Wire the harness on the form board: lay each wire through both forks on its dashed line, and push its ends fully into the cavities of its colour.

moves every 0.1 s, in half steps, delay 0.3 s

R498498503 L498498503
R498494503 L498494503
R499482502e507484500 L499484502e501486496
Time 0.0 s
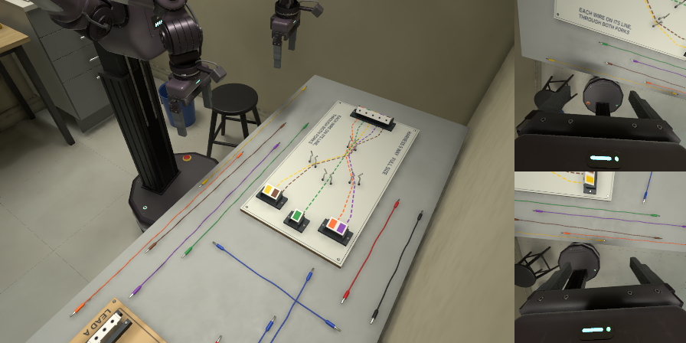C547 R461632419500600500459500409110e388539414 L520632495500600500459500409110e500549566

R500468503e508466499 L499468502e501470496
R499454504e507456500 L498456503e501460496
R496446505e505454504 L498448503e498456496
R498448503e505454504 L499448504e498458496
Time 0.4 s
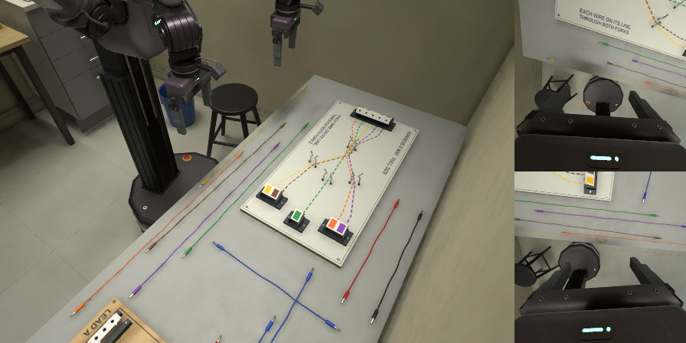C547 R461629418500600500459500409110e388536414 L520629495500600500459500409110e500545566

R499456502e507458500 L499456504e501460496
R499458502e507458500 L499460504e501462496
R499460502e507458500 L499462502e501462496
R499458502e507458500 L499458502e501462496
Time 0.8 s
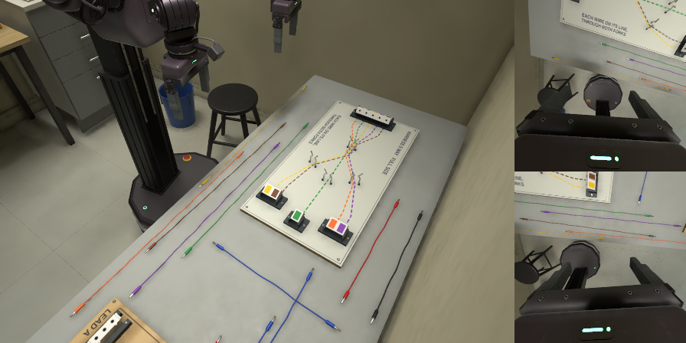C547 R461618419500600500459500409110e388526414 L520618495500600500459500409110e499535566

R498458503e507460500 L498458503e501462496
R499460504e507460500 L498460503e501462496
R499470504e510462497 L499470504e504466495
R498482503e511474495 L499482504e504478495
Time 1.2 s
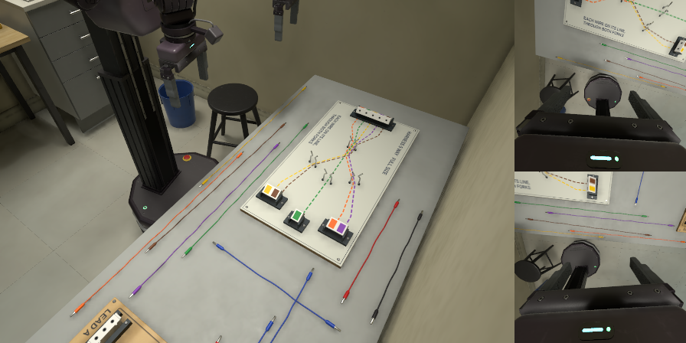C547 R461608419500600500459500409110e387517415 L520608495500600500459500409110e499526566

hold
hold
hold
hold
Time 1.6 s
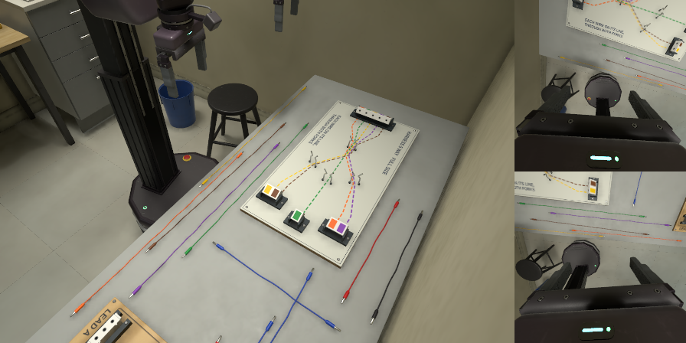C547 R461605419500600500459500409110e388512414 L520605495500600500459500409110e500521566

L498498503
B502499499
B508496496
B516491493
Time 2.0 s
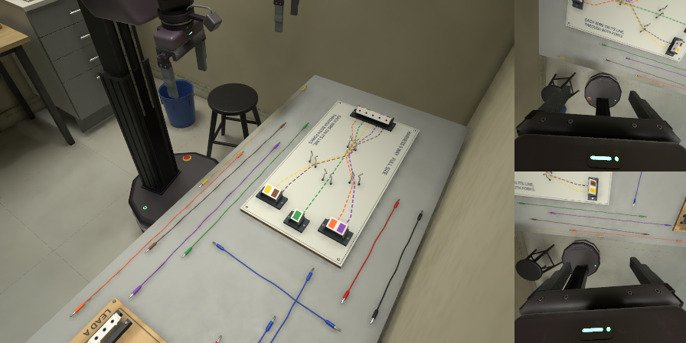C547 R461605419500600500459500409110e388512414 L520605495500600500459500409110e500521566

B524487490
B531483487
B537480483
B541478481
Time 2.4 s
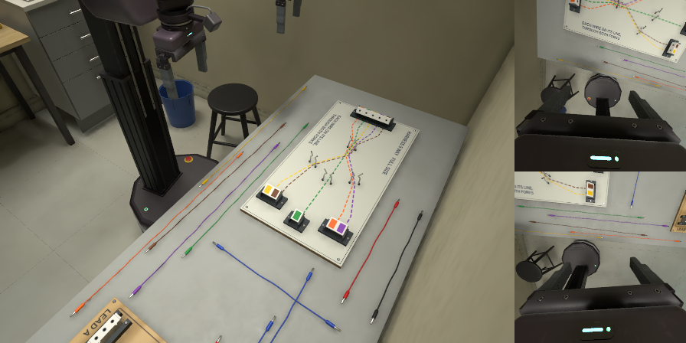C547 R462604413500600500457500410110e391512409 L524605488500600500457500410110e505521558

B543476481
B545475480
B545475480
B544476480
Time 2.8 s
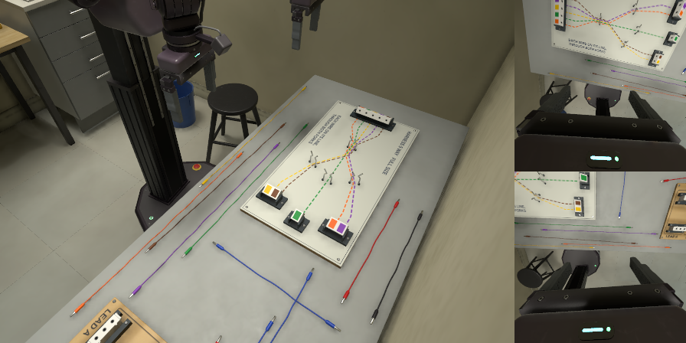C547 R469605392500600500452500412110e396512393 L534605464500600500452500412110e518521536

B541477481
B538479483
B533482486
B527486488
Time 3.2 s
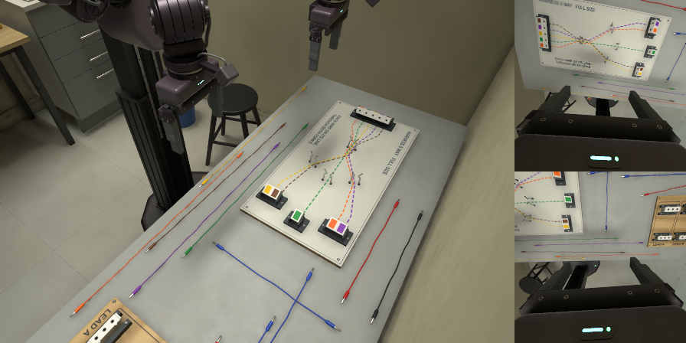C547 R473605370500600500447500415110e400512375 L542605438500600500447500415110e531521511

B519490491
B512494495
hold
hold
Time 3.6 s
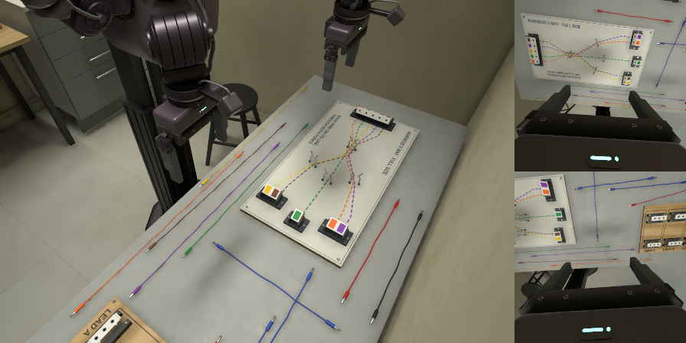C547 R475605355500600501443500418110e402512364 L547605420500600501443500418110e539521495

hold
hold
hold
R498502499500500500460 L501502498500500500460
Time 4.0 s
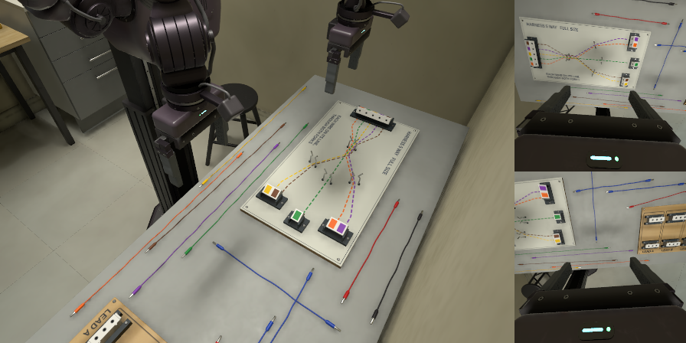C547 R475604356500600500443500418110e402512363 L547605421500600500443500418110e540521494

R485510507500496500460 L500506507500504500460
R468520516500490500460 L496512519500510500460
R445538524500482500500 L493522530500518500500
R424552529500476500460 L493530537500524500500
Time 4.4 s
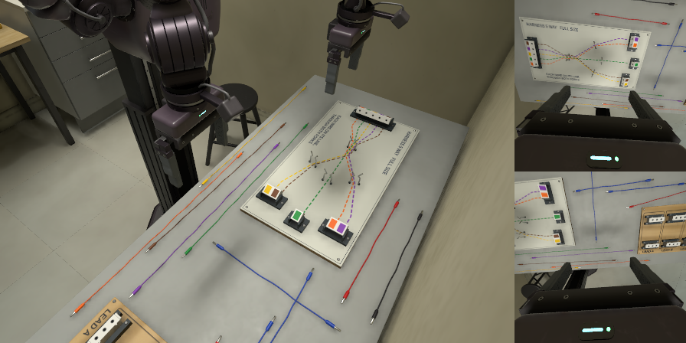C547 R473607355500600500445500416110e402513363 L548606421500600501442500419110e540521494

R416560530500474500460 L495536541500528500460
R419564530498472499460 L495540541498530499460
R419566530499470502460 L495544544500530500460
R424562529499470502466e448540507 L495540541500528500460
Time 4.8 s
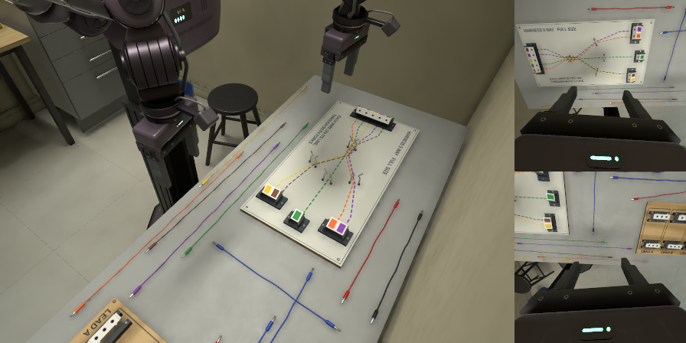C547 R459617360500600501459501409063e389521361 L546612427500600500429500429072e542523499

R449542522500480500500 L498528530500520500472
R473518513500490500500 L497514518499510502500
R482510507499496502500 L499508512500506500500
R487510508499496502500 L500506510500506500500
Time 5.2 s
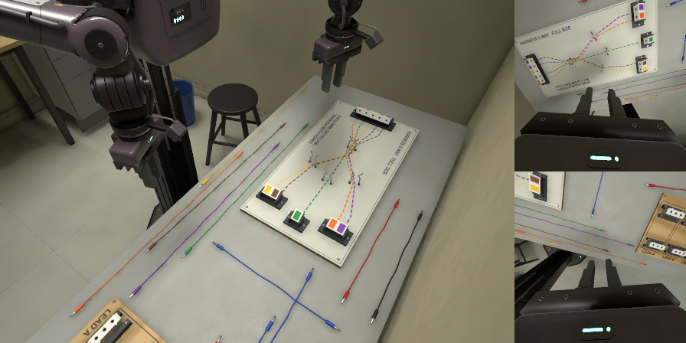C547 R445630366501600500478501402014e377530362 L545620435500600500417500445015e545526505

R488508506500496500500 L499506509500504500500
R486508505500496500500 L499506509500504500500e497494500
R485508507500494500500e496508499 L497504510500506500500e497496500
R485508507e488524496 L497504510500506500500
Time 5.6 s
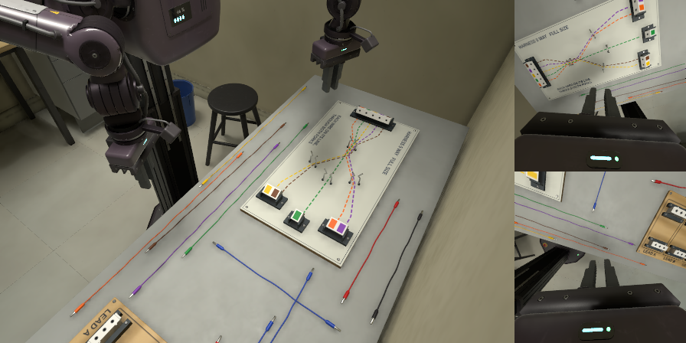C547 R442632367500600500482500402014e376529363 L545622436500600500414500448015e545527507

R486508505500496500500e482540494 L497506510500504500500
R488508506500494500500e480546493 L499508509500504500500
R485508504e475556497 L499506509500506500500
R482510504e471566499 L497506510500506500500
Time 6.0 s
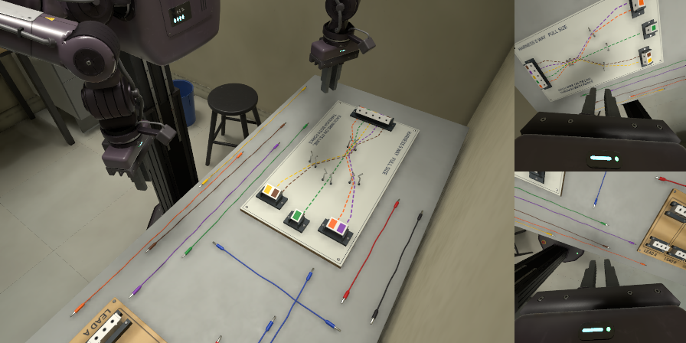C547 R439634367500600500485500401014e372533363 L545624438500600500412500452015e545527508

R487510508500496500500e481572496 L497506510500504500500
R490508510499492502500e486570492 L500506510498504499500
R490508507499492502500e488560496 L500508510498506499500
R491510506500494500500e489548502 L499508512500506500500
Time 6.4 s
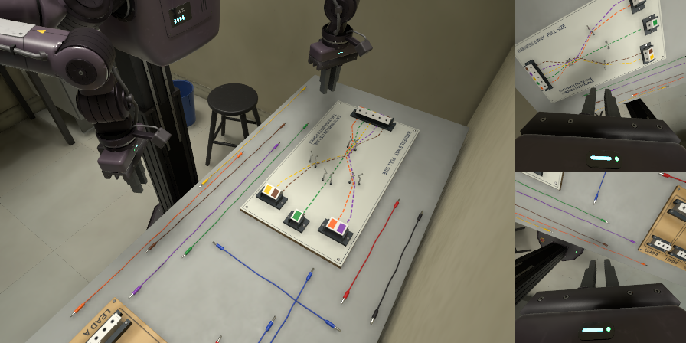C547 R436637368501600501488501401014e366545364 L545625439500600501411500455015e545527508

R492510507500494500500e492542501 L499508512500506500500
R492510507500494500500e496530502 L499508512500506500500
R491510506500494500500e498514503 L497506510500506500500
R488510506500494500500e494512505 L497506510500506500500
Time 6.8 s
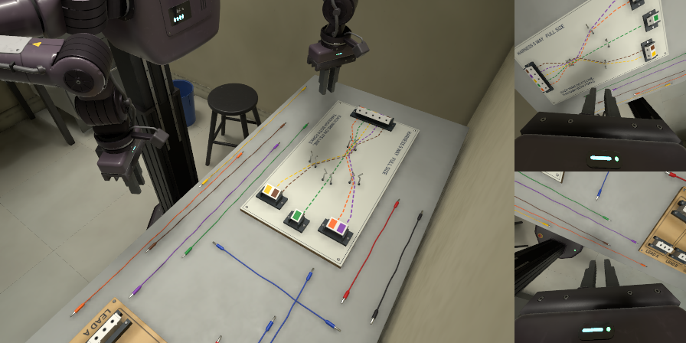C547 R435639369500600500494500400014e363556364 L545628441500600500408500460015e546528510

R489508505500494500500e494512505 L499506512500506500500
R489508505500494500500e495512504 L497508510500506500500
R490510507500494500500e496512502 L497508510500506500500
R491510506500494500500e496508505 L499508512
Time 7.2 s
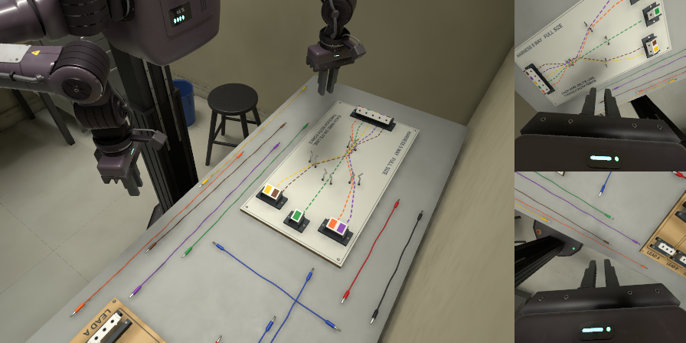C547 R433642369500600501498501400014e361559366 L544629443500600500407500464015e546528511

R489510505500496500500e494510505 L499508512499504502500e502506501
R490510507500496500500e494512508 L499506512499506502500
R487518511498486499500e490514510 L497516520498514499500e506514512
R478536513498474499500e488502513 L494538538498526499500e514534525
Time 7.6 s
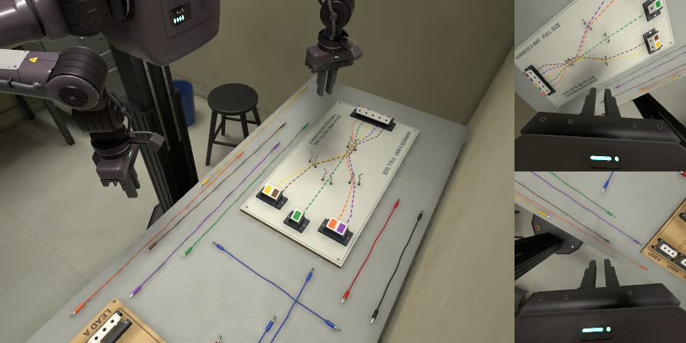C547 R430644370500600501503501400014e359562368 L544631445500600500406500467015e546529512

R487544508500466500500e501486498 L493550554500534500500e516546539
R507542500500464500500e524486473 L494552560500538500500e513548544
R529534491500464500500 L494552560500538500500e509548549
R545528483500464500500 L492550561500538500500e505550551
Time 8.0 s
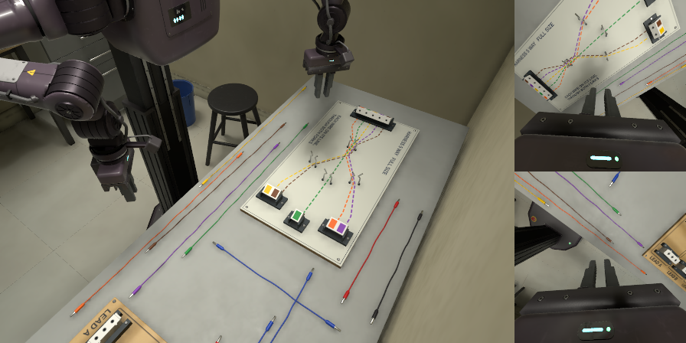C547 R427653372500600501523501403014e357562370 L543640454500600500401500488015e549535518

R553524479498464499500 L491548563500538500500e500548557
R558524478498464499500 L492548566500536500500e495550558
R561524478500464500500 L492550566500536500500e490554557
R565526476500464500500 L490554562500538500500e487558555
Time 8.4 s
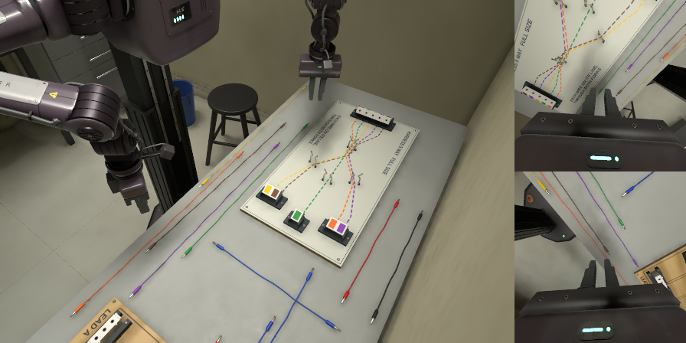C547 R436659368500600500546500411014e368562360 L542650465500600500401500514015e550546530

R558528478500466500500 L494558552500534500500e487550545
R547532483498470499500 L495558541498530499500e489542532
R531542488498474499500 L494562528498526499500
R512554494500478500500e539512487 L495568514500522500500
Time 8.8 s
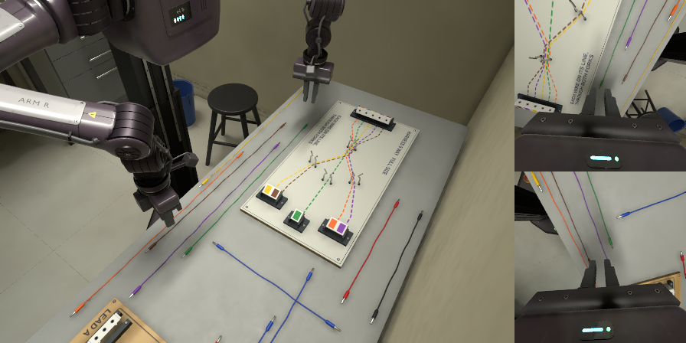C547 R450665363499600501569501427014e385564350 L540662478499600500408499540015e547558542

R501560498500484500500e534508490 L499568504500518500500e510530475
R498560499500490497500 L499562502500512500500e505536479
R499546502500494497500 L499542502500506500500e504526488
R498520503 L499518502e502512494
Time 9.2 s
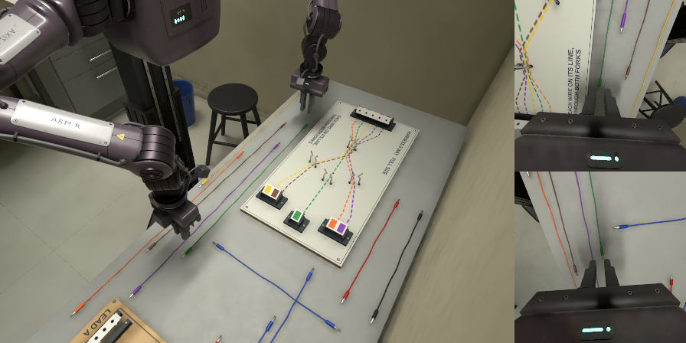C547 R454676361499600500580501440014e394567347 L540677481500600500417500555015e547564542

hold
R497496500500500500500 L497498500498500499500
hold
hold
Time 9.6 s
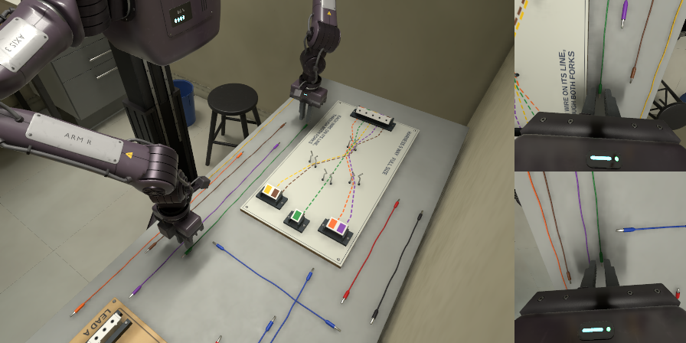C547 R454682361500600500582500442014e395569347 L540682482500600500418500558015e547568541

hold
hold
R499498504 L500498503
L498496503
